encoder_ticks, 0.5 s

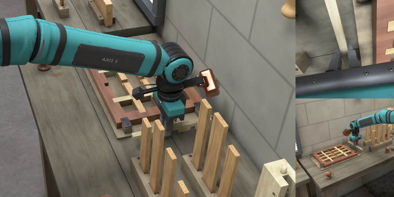R joints 17 30 82 1 68 4, 893 -252 739, 0 0 -100, 36 93 0, 15. Camera 139 -931 1662, 55 55 -63, 74 -67 5
2246,2387,2980,2055,2819,2090,15

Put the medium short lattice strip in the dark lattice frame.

2157,2378,2922,2056,2884,2156,0
